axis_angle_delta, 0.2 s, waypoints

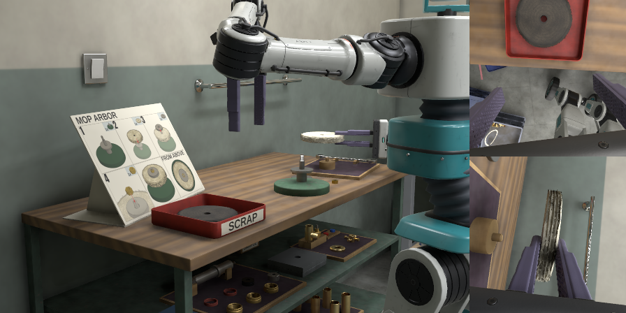R 694 -261 944, 69 72 0, 0 0 100, 22. L 309 380 1075, 0 0 -100, 53 -85 0, 128. Base. Camera -797 1123 1227, 83 -53 -17, -54 -84 -1

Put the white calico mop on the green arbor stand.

right position: -0.9 -2.2 0.1; rotation: 0.00 0.01 -1.00 1.8; gripper: 0.0
left position: -0.3 0.2 0.0; rotation: -0.01 0.06 1.00 0.4
base: 0.0 0.0 1.9
